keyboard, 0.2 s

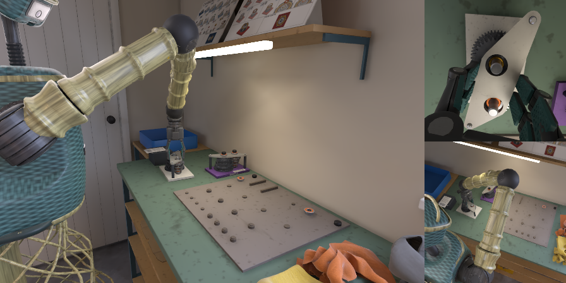R -186 399 1238, -1 100 0, 98 1 19, 58. Base. Camera 499, 0 26 97, 100 0 0

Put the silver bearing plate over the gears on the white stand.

> f1 z15
